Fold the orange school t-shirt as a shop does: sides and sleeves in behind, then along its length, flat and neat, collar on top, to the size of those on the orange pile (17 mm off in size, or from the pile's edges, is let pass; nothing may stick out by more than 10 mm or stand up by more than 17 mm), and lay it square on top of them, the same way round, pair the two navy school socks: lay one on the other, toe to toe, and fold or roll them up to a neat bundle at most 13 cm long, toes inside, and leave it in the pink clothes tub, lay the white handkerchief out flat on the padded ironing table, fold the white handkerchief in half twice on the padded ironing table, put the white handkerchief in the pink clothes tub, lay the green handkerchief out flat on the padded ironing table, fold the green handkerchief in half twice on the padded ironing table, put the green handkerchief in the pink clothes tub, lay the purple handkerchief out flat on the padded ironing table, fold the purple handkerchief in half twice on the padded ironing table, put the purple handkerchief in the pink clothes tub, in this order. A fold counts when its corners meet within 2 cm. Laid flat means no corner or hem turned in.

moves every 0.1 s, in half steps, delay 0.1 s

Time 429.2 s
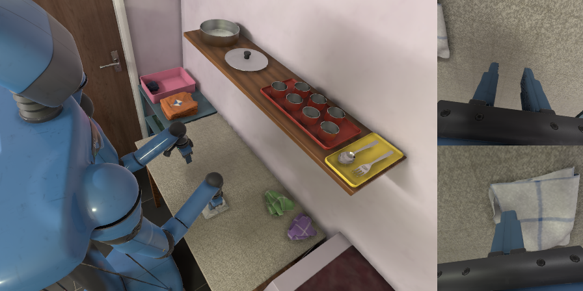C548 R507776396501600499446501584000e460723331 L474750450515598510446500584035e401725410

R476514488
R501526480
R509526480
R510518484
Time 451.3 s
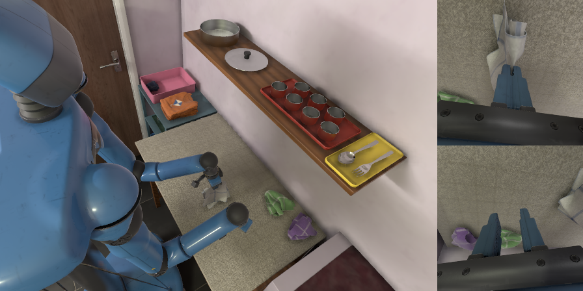C548 R538745364518594528420497561031e461725319 L510754414517598511456497590003e424719406

R540476498498490491500 L508464517508518494500
R535478499500492492500 L508466517507514496500
R521486499501496494500 L505478512505508497500
R506496500
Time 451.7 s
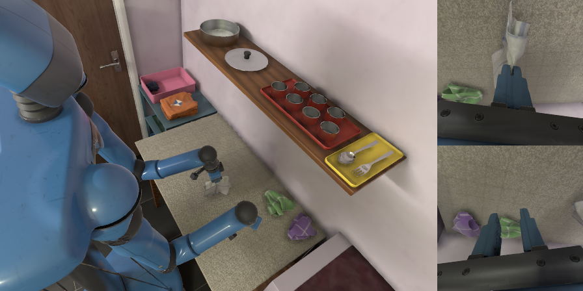C548 R547741363522593529416503554031e468723321 L512746418522596514467494594003e425719406

L498500500
hold
hold
hold
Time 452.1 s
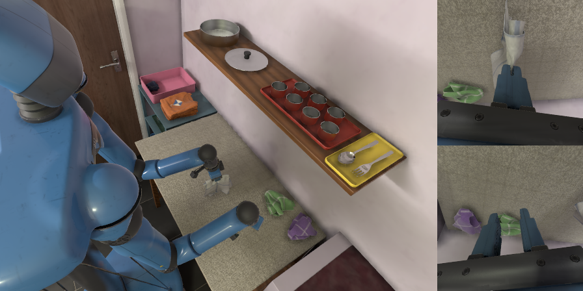C548 R548740363523593530416504554031e468723321 L512745418523596515469493595003e425719406

hold
hold
hold
hold
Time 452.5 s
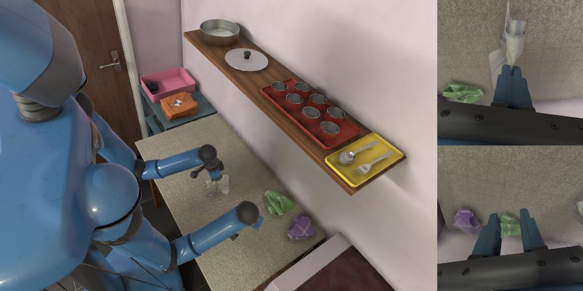C548 R548740363523593530416504554031e468723321 L512745418523596515469493595003e425719406

hold
hold
hold
hold
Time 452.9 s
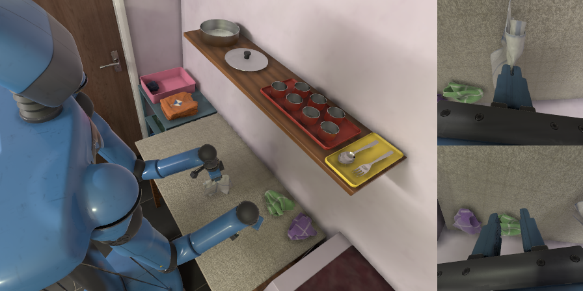C548 R548740363523593530416504554031e468723321 L512745418523596515469493595003e425719406

hold
hold
hold
hold
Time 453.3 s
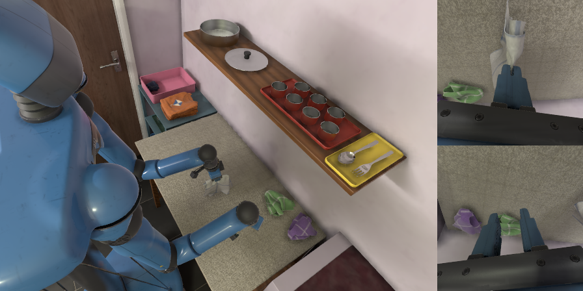C548 R548740363523593530416504554031e468723321 L512745418523596515469493595003e425719406

hold
hold
L494492532506512500500
L490484564510522501500
L488482573510526501500
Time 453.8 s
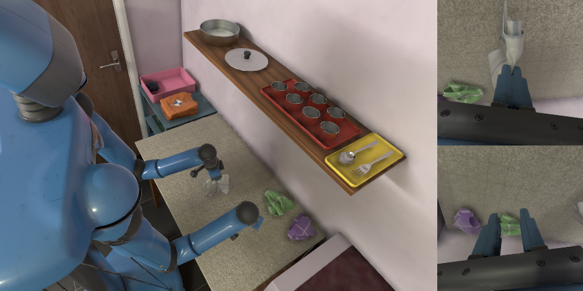C548 R548740363523593530416504554031e468723321 L512744421524596516472491596003e425719407

L488482573510526501500
L490480574512526501500
L490480572512526501500
L488480571513526499500
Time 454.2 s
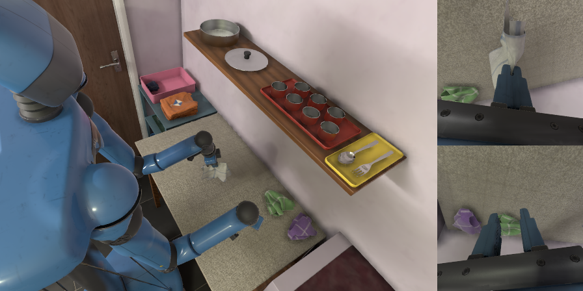C548 R547740364523593530416504554031e468723321 L509740437526595518492483598003e423719412

L488482571513526499500
L488482571510526501500
L490480574510524501500
L490482574512524501500
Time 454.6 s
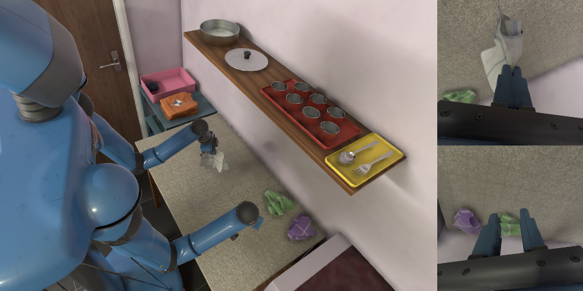C548 R548740363523593530416504554031e468723321 L507736453531593520512475596003e423719417

L488484571512526501500
L492484572512526501500
L493484575514524501500
L493486575514524503500
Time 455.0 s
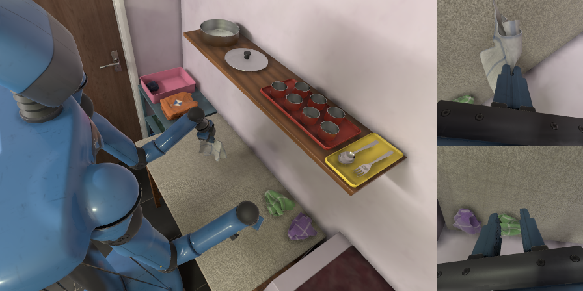C548 R548740363523593530416504554031e468723321 L505732472535591522533466588003e424717425

L495486577514526503500
L495486577514526503500
L495486575514524503500
L495486575514524503500
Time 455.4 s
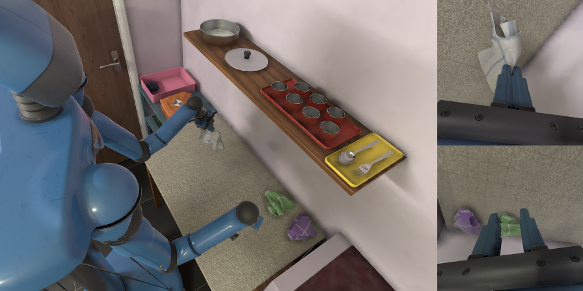C548 R548740363523593530416504554031e468723321 L504730487537590524549459577003e425715431

L495486575514524501500
L495486577514524501500
L493486575514526503500
L493486575516526504500
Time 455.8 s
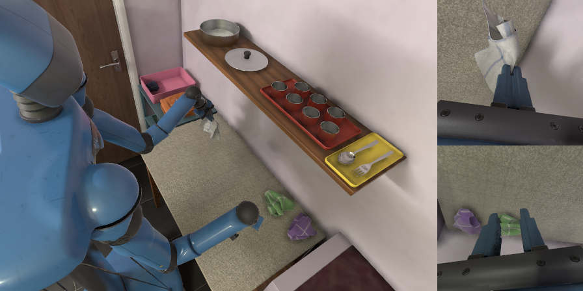C548 R548740363523593530416504554031e468723321 L503727504540588526563453562003e427711440

L494486571514522503500
L497490543508514502500
L499496512
hold
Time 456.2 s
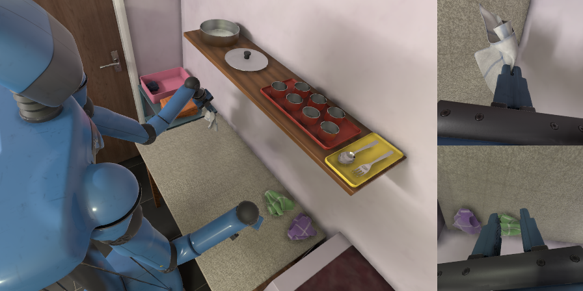C548 R548740364523593530416504554031e468723321 L502724518542587527573450547003e428706448

hold
hold
hold
hold
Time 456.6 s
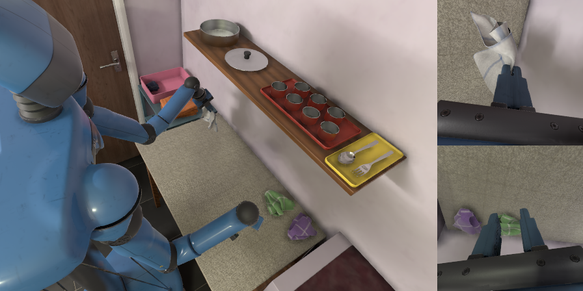C548 R548740363523593530416504554031e468723321 L501724518542587527573450547003e428706448

B500503500
B500508500
B499514500
B499520500
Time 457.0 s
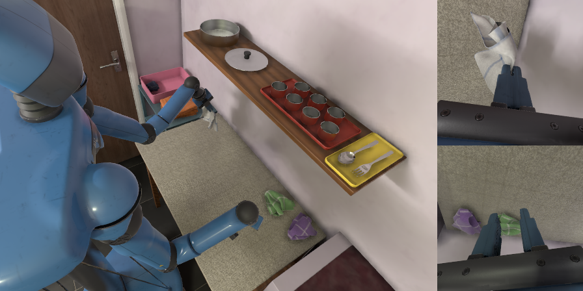C548 R547740364523593530416503554031e467723323 L501724519542587527573450546003e427706449

B498526500
B498531500
B498536500
B498541500
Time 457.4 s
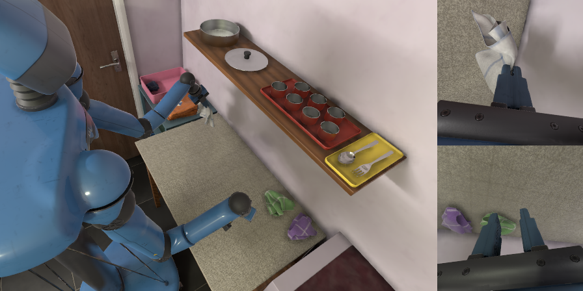C548 R540740374523593530416504554031e460723332 L494724528542587527573450547003e421706458

B497545500
R500498502 B497549500
B497552500
B497555500
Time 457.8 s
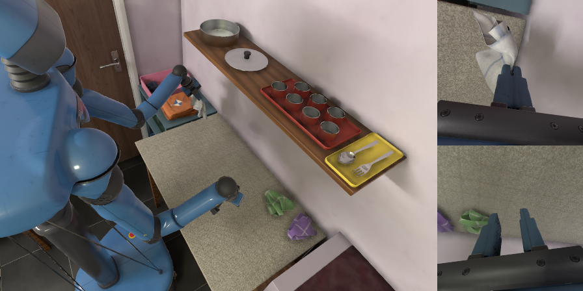C548 R529740390523593530416503554031e449723348 L483724544542587527573450547003e409706474

B497557500
B497559500
B496560500
B496560500
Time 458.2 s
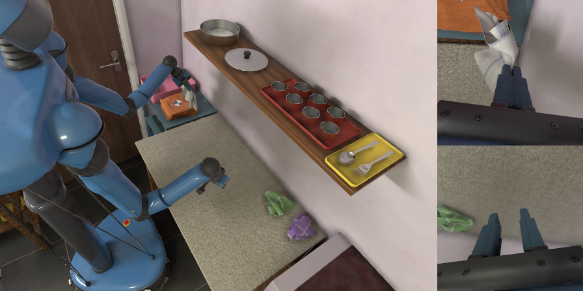C548 R514740411523593530416504554031e434723369 L468724565542587527573450547003e394706495

B497559500
B497559500
B496558501
B497555501
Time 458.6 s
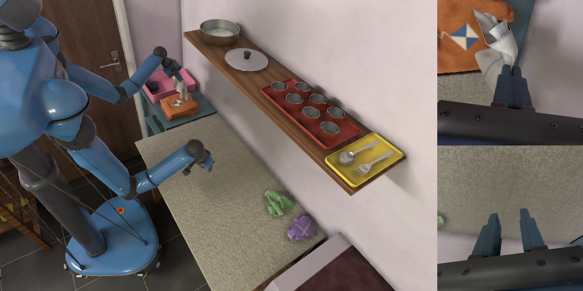C548 R498740433523593530416504554031e418723390 L452724587542587527573450547003e379706517

B497552500
B497549500
B497546500
B498542500
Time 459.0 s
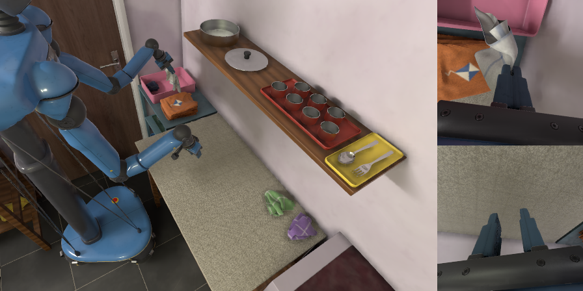C548 R484740452523593529416504554031e405723410 L438724607542587527573450547003e365706536

B498537500
B498531500
B499526500
B499521500
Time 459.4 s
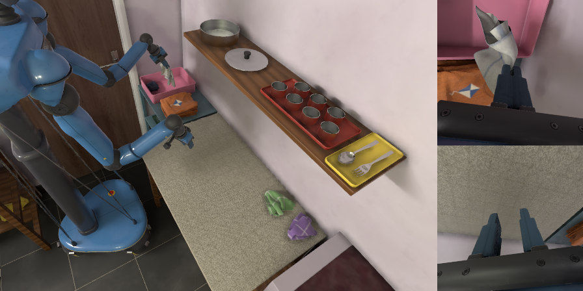C548 R474740466523593529416504554031e395723423 L428725621542587527573450547003e355706550

B499515500
B499509500
hold
hold
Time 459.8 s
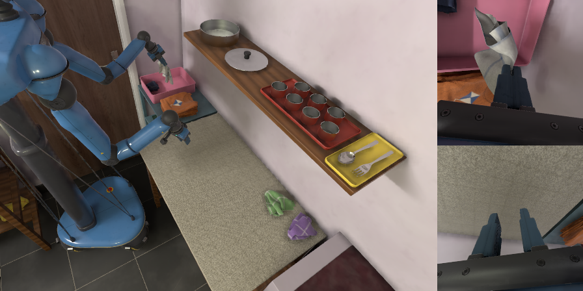C548 R470740472523593529416504554031e391723429 L423724626542587527573450547003e351706555

hold
hold
hold
hold
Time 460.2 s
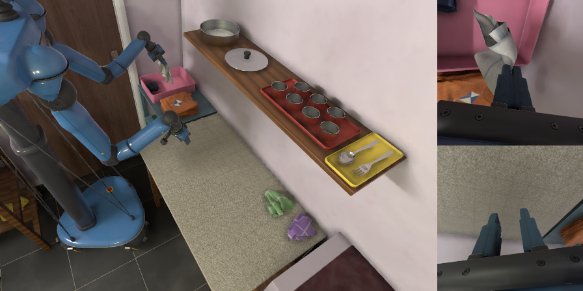C548 R470740471523593530416504554031e390723429 L424724626542587527573450547003e351706555

hold
hold
hold
hold
